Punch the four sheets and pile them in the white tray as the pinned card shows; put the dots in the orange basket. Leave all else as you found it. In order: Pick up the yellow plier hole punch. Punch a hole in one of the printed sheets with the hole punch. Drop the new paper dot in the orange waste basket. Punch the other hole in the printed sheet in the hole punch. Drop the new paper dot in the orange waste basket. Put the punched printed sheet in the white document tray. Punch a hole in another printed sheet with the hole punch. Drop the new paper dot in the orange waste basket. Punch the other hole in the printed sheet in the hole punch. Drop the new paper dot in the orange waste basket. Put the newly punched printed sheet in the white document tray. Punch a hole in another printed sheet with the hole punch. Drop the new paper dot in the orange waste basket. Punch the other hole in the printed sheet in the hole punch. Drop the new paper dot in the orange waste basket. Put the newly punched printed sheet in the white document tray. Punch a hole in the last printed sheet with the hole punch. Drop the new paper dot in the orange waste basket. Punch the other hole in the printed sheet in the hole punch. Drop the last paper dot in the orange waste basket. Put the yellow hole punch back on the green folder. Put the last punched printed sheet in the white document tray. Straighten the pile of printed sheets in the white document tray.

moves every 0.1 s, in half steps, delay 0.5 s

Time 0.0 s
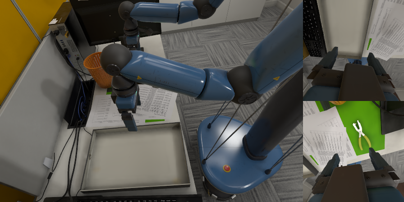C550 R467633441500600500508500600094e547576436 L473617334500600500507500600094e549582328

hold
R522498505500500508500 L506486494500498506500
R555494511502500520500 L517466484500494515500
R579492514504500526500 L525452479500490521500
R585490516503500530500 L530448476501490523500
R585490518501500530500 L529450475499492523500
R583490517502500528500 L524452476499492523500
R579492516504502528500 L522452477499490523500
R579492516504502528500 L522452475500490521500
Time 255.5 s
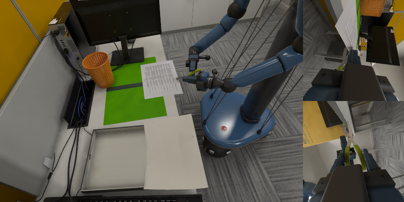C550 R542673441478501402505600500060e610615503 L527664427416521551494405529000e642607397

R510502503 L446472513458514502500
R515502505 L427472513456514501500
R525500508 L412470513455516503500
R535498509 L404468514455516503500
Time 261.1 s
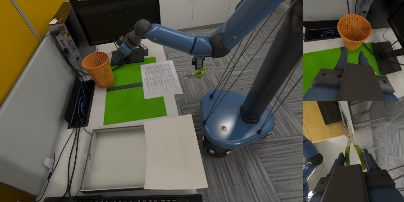C550 R552673443479502402506600500060e621615504 L443625433429567519526500597036e559604406

L602534515496496480500
L604532515496496480500
L605532513496496480500
L602532515496494480500
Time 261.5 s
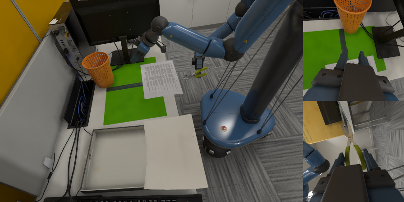C550 R552673443479502402506600500060e621615504 L466632436438577515522499597036e574610405

L602534515496494480500
L605534513496496478500
L603532513496496480500
L602532515496496480500
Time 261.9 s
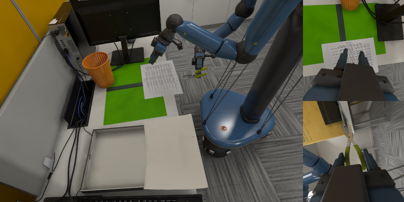C550 R552673443479502402506600500060e621615504 L491640440451587510519499598036e590614403

L581524510496496484500
L538510505499498491500
hold
hold
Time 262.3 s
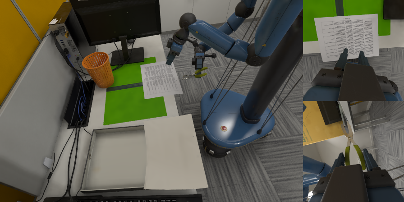C550 R552673443479502402506600500060e621615504 L511647443463593506515500599036e597615400

hold
hold
hold
L501498498
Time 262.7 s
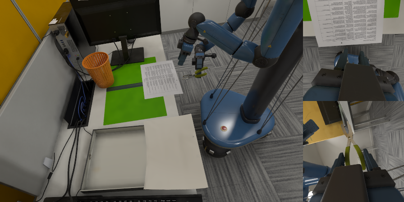C550 R552673443479502402506600500060e621615504 L524650445471596504513500599036e603615397

hold
hold
hold
R492500525
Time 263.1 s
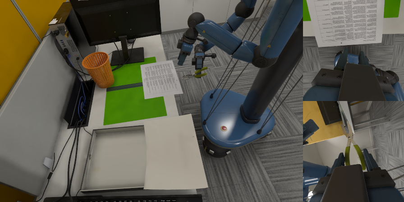C550 R552673443479502402506600500060e621615504 L524651445471596504513500599036e603615397

R487502548
R485502556499500502500
R483500555
R483500555
R480502550
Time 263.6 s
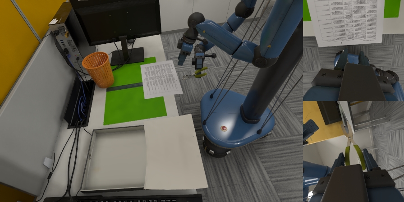C550 R552673443479502402506600500060e621615504 L524650445471596504513500599036e603615397

R479502529
R475498507
R476498497
R478498495
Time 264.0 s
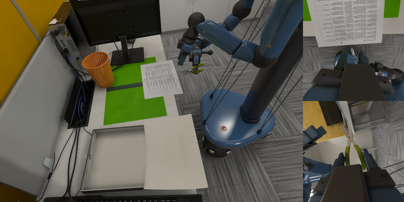C550 R549673455479501402505600500060e616615504 L524650445471596504513500599036e603615397

R483496495
R489494496
R494496498
hold
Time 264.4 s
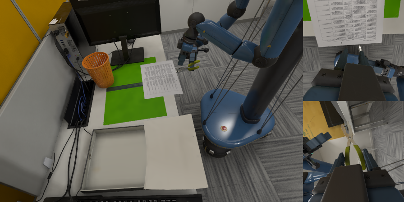C550 R544674461479501402505600500060e610615506 L524650445471596504513500599036e603615397

hold
hold
R500500500499500502492
hold
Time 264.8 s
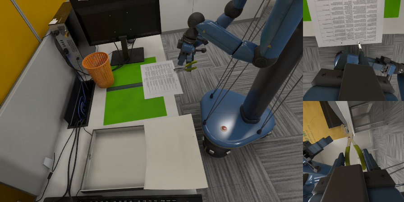C550 R540673460479501402505600500060e607615506 L524650445471596504513500599036e603615397

hold
hold
R502498501500500500496
hold
hold
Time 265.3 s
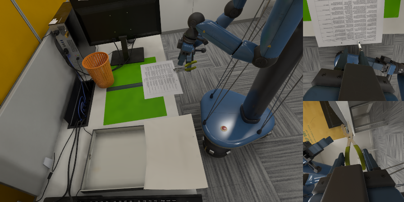C550 R540673460479501402505600500060e606614506 L524650445471596504513500599036e603615397

hold
hold
hold
R500500500 L505506506525502508540
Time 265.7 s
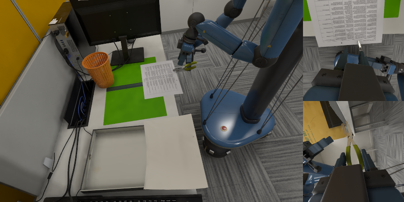C550 R540673460479501402505600500050e606615506 L524650445471596504513500599036e603615397

R500502500 L510510509548502515500
R500500500 L512508508558500516500
L512506510560500516500
L512506510559502518500
L512506510557502518500
L508506507556498515500
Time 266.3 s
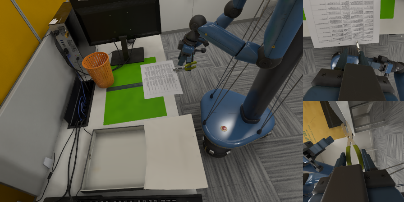C550 R540673461479501402505600500050e606615506 L525652446468593516514488598036e606615395

L507508504555494513500
L504518501555488506500
L501528498556484496500
L495536496555480490500
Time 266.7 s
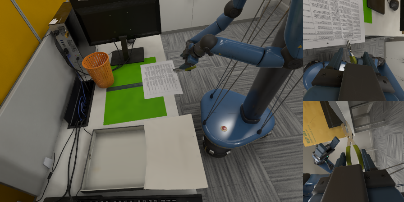C550 R540673460479501402505600500050e606614506 L527653448457573553519450584070e625612388

L493540496555478485500
L494540494553478483500
L492540493553478485500
L481532500543476490500
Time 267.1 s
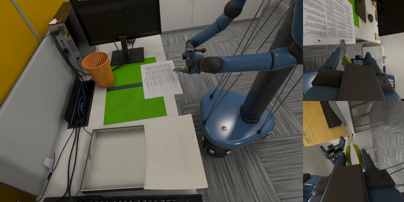C550 R540673461479501402505600500050e606614506 L528658448447539576517418554076e634610392

L469522512530476492500
L463512518518478497500
L460506521508480500500
L461502524502482501500
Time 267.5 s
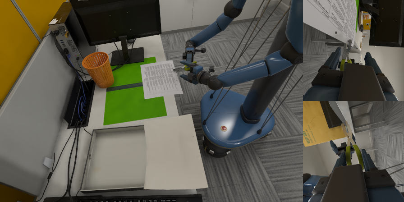C550 R540673461479501402505600500050e606614506 L527666447439516577503403523076e630611394

L463500524501484502500
L474500517501490502500
hold
hold
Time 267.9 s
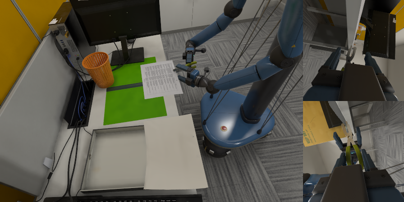C550 R540673461479501402505600500050e606614506 L520670450426503568498400502076e620614392

hold
hold
hold
R500500500500500500492
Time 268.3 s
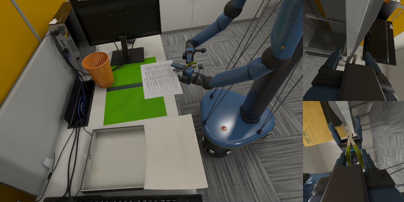C550 R540673461479501402505600500050e606614506 L513671454420502560499400501076e612615392

hold
hold
hold
R500498500498500499492
R500498500498500499492
